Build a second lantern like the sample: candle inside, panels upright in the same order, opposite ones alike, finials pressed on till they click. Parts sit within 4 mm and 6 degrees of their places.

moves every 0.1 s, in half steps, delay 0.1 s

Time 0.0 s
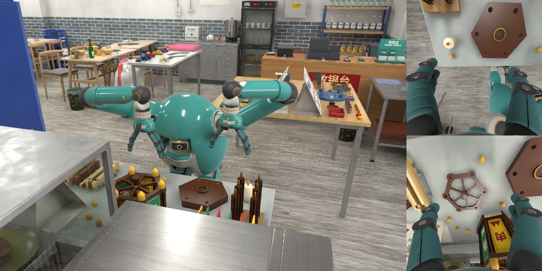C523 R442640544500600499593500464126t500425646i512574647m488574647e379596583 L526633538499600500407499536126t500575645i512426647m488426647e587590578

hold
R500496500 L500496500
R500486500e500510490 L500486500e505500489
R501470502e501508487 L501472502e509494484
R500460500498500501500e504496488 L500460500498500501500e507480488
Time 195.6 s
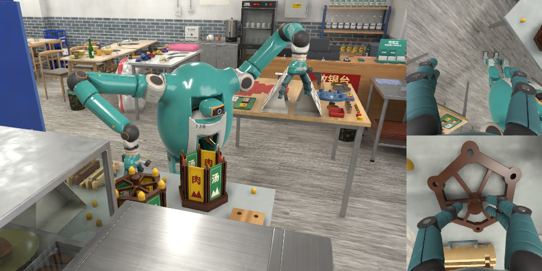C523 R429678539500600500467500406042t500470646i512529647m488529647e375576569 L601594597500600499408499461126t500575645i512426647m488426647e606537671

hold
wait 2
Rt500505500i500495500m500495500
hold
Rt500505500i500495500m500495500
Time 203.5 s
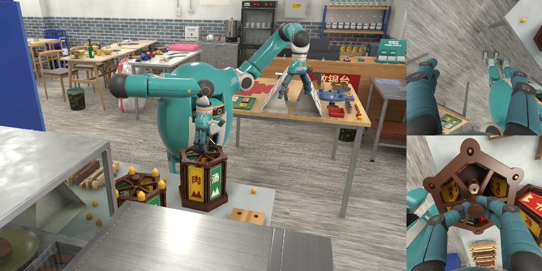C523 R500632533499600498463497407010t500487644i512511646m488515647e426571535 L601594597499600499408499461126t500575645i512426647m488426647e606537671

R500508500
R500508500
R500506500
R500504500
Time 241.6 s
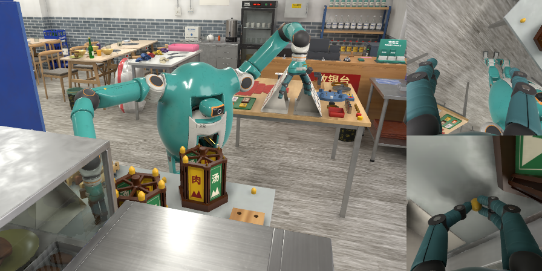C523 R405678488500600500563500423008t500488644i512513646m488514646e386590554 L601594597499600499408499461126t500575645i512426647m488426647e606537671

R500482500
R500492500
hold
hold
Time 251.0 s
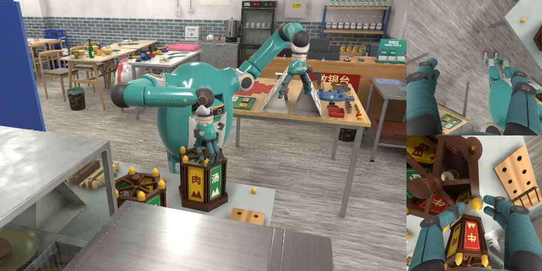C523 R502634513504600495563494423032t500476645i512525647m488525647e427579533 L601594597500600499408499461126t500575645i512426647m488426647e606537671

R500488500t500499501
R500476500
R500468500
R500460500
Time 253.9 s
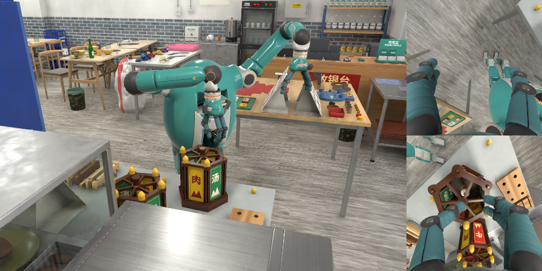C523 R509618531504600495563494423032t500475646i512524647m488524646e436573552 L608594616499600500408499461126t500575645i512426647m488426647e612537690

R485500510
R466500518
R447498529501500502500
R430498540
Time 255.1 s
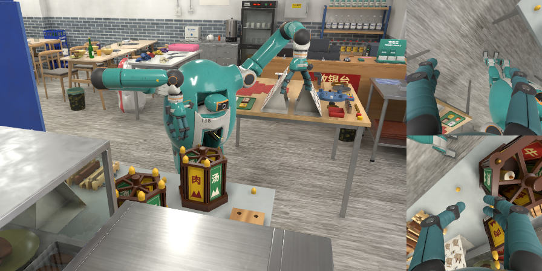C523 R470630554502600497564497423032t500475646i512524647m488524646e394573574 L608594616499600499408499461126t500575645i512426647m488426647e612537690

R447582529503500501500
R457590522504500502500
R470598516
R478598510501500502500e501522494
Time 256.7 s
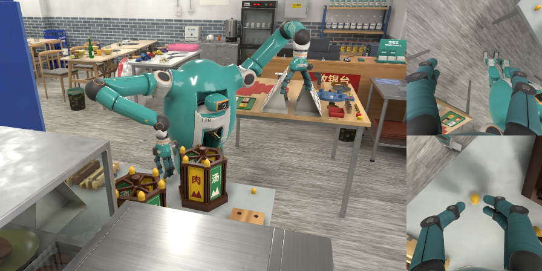C523 R456678562500600500564500423032t500475646i512524647m488524646e390587574 L608594616499600499408499461126t500575645i512426647m488426647e611536690

R501526502
R501514502
hold
hold
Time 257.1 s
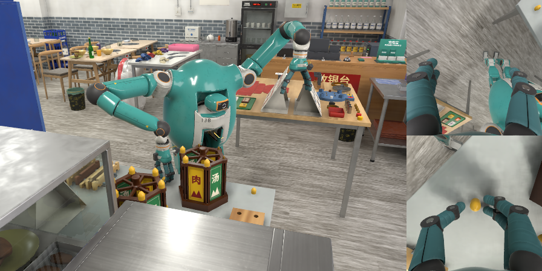C523 R456682562500600500564500423032t500475646i512524647m488524646e391589573 L608594616500600499408499461126t500575645i512426647m488426647e612536690

Rt500505500i500496500m500496500
Rt500506500i500495500m500495500
Rt500506500i500495500
Rt500506500i500495500m500495500
Rt500506500i500495500m500495500
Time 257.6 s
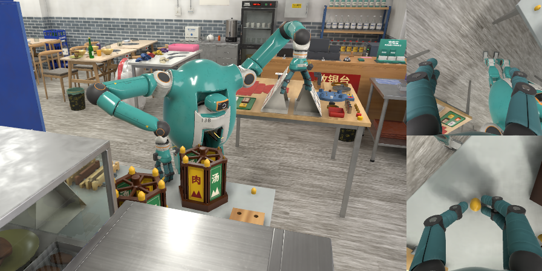C523 R456682562500600500564500423021t500481646i512519647m488519646e391589573 L608594616499600499408499461126t500575645i512426647m488426647e611536690

Rt500506500i500495500m500495500
Rt500506500i500495500m500495500
Rt500501500i500495500m500500499
Rt500507497i500495498m500495498
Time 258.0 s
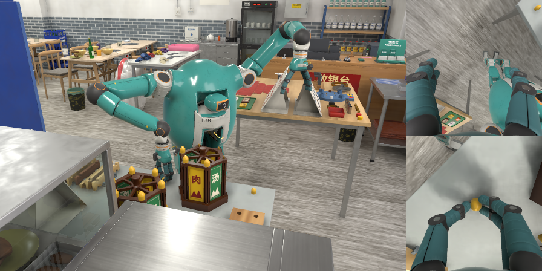C523 R456682562500600500564500423013t500485647i512515647m488516647e391589573 L608594616500600499408499461126t500575645i512426647m488426647e611536690

Rt500520490i500486494m500485494
Rt500530482i500478489m500476490
Rt500524487i500483492m500480492
hold
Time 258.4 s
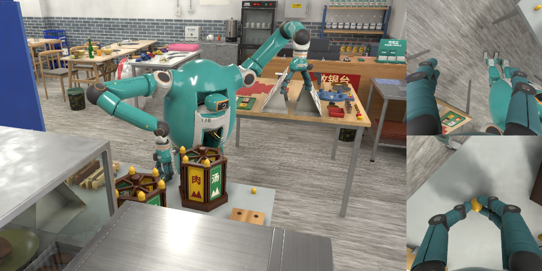C523 R456682562500600500564500423009t500488645i512513646m488516646e391589573 L608594616500600499408499461126t500575645i512426647m488426647e611536690

R500492500t500522489m500479491
R500482500
R500474500
R500474500
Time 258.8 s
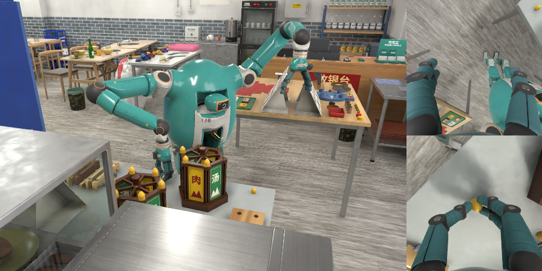C523 R456679562500600500564500423009t500488645i512512645m488516647e390587574 L608594616500600499408499461126t500575645i512426647m488426647e611536690

R500478500
R500480500
hold
hold
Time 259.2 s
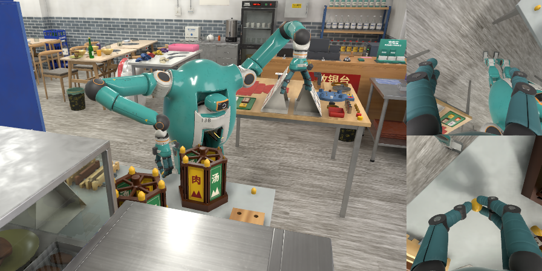C523 R456675562500600500564500423009t500488645i512512646m488516646e390585575 L608594616500600499408499461126t500575645i512426647m488426647e611536690

R500500500
hold
R502498499
R507486500
R513470498499500498500
R522450497497500499500
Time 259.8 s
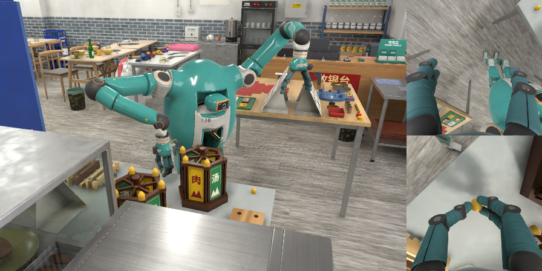C523 R457673562500600500564500423009t500488645i512512646m488516646e390584575 L608594616500600499408499461126t500575645i512426647m488426647e611536690

R529434497
R538422496
R543414495500500500500e522474483
R545414496499500498500t500523488m500477490e528472481
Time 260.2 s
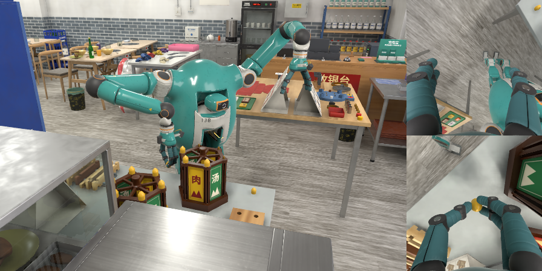C523 R464657561500600498564499423009t500488645i512512646m488516646e393579573 L608594616500600499408499461126t500575645i512426647m488426647e612536690

R547416495497500499500t500526485i500481491m500475488
R552416491i500482492
R560424489i500481492
R569432487497500499500t500525486i500482492
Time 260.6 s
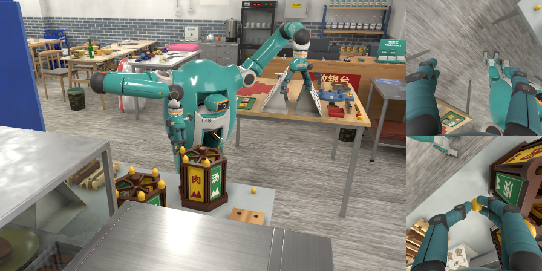C523 R475639559501600497564497423009t500488645i512512646m488516646e402575566 L608594616500600499408499461126t500575645i512426647m488426647e612537690

R574442484t500522488i500484493m500478490
R572454485t500521489i500485494
R563468486499500498500
R544490490
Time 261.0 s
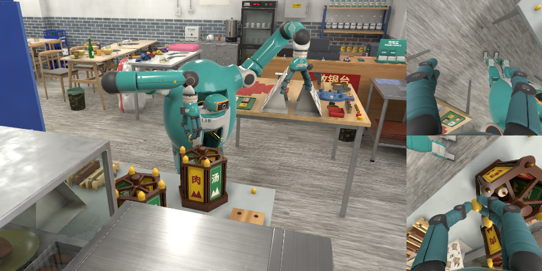C523 R491627556501600496564496423009t500488645i512513646m488516646e417574558 L608594616500600500408499461126t500575645i512426647m488426647e612537690

R523508494497500499500
R509510499
hold
hold
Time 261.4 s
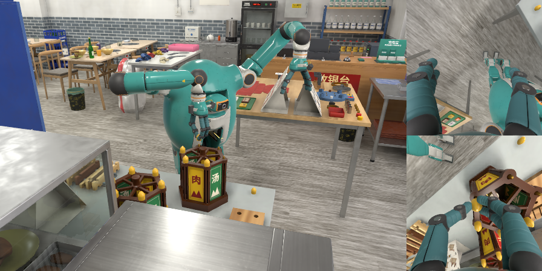C523 R495627555501600494564495423009t500488645i512513646m488516646e420574556 L608594616500600499408499461126t500575645i512426647m488426647e612537690

hold
R499504498
R499506498
R498510497
R499510498
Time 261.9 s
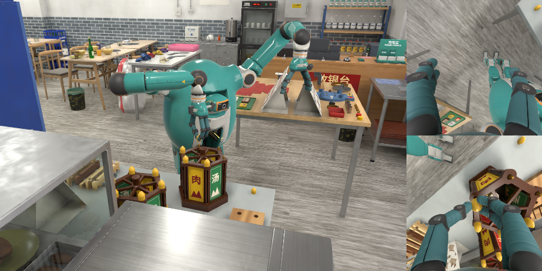C523 R495628555501600494564495423009t500488645i512513646m488516646e420575556 L608594616499600499408499461126t500575645i512426647m488426647e612537690

R499510498
R500512500
R500512500
R500510500e500498500
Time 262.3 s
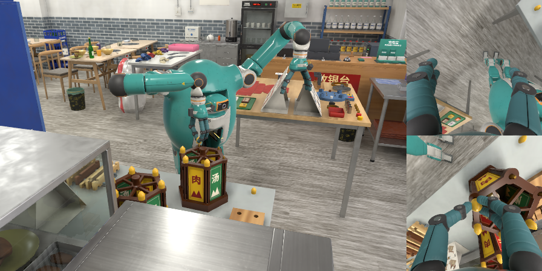C523 R495631554501600494564495423009t500488645i512513646m488516646e420576556 L608594616499600499408499461126t500575645i512426647m488426647e612537690

R500510500
R500510500
R500510500
R500510500
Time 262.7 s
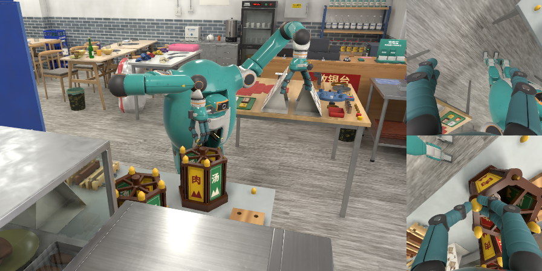C523 R495633554501600494564495423009t500488645i512513646m488516646e419576556 L608594616500600499408499461126t500575645i512426647m488426647e612537690

R500508500
hold
Rt500523488i500483493m500477489
Rt500525486i500481491m500474487
Rt500528483i500478489m500472485
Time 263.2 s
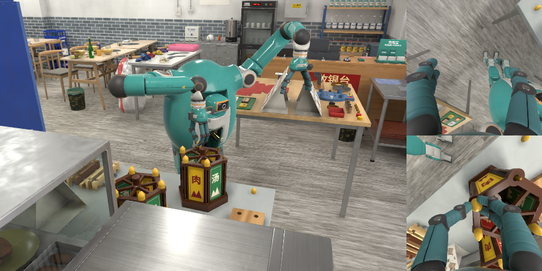C523 R495634554501600494564495423008t500488645i512512645m488515646e419577556 L608594616499600499408499461126t500575645i512426647m488426647e612537690

R500504500t500530482i500477489m500471485
R500508500i500478489
R500512500
R499516498
R499518498
R499520498
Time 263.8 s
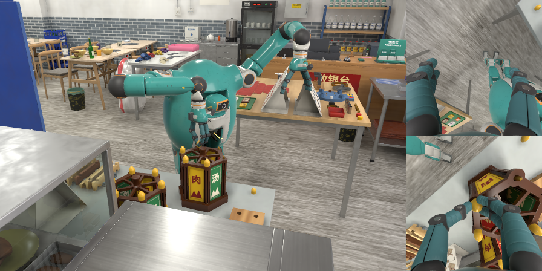C523 R495635554502600494564494423008t500489644i512512645m488515646e419577556 L608594616499600499408499461126t500575645i512426647m488426647e612537690

Rt500531481i500477489m500474488
hold
R498514501
R498508501
R499502498
R499496498
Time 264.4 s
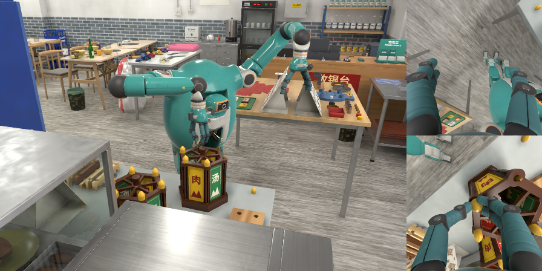C523 R495635554502600494564494423008t500489644i512512645m488516646e419577556 L608594616499600500408499461126t500575645i512426647m488426647e612537690

R500494500
R500494500t500528483i500479490m500475489
Rt500523487i500483492m500479491
Rt500522488i500484493m500480492
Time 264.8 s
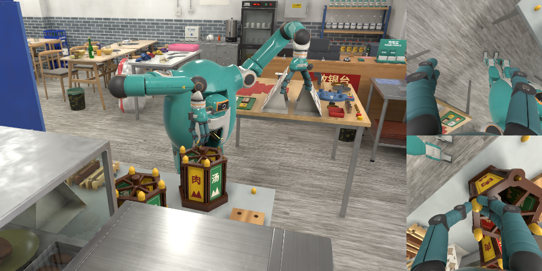C523 R495634554501600494564495423008t500489644i512512646m488516646e419577556 L608594616500600499408499461126t500575645i512426647m488426647e612537690

Rt500525486i500481491m500478490
Rt500528484i500479490m500475489
Rt500530481i500476488m500473487
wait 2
R500502500i500477488
R500506500
R500508500t500528483i500478489m500475488
Rt500523487i500483492m500479491
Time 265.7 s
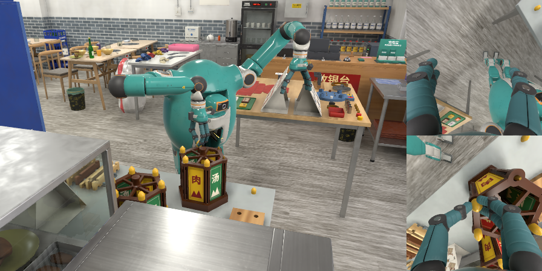C523 R495634554501600494564495423008t500489644i512512645m488516646e419577556 L608594616500600499408499461126t500575645i512426647m488426647e612537690

hold
R500504500t500526485i500480491m500476490
Rt500529482i500478489m500474488
Rt500530481i500477488m500473487
R500500500
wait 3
Rt500526485i500480491m500476490
Rt500512495i500491497m500490497
Rt500499500i500501500m500501500
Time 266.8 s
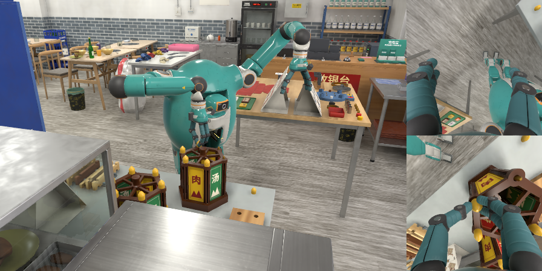C523 R495634554501600494564495423010t500488645i512513646m488517647e420577556 L608594616500600499408499461126t500575645i512426647m488426647e612537690

Rt500498500i500502500m500502500
Rt500497500i500503500m500503500
Rt500497500i500504500m500503500
Rt500490500i500509500m500508499
Rt500490500i500509500
Ri500506501m500503500
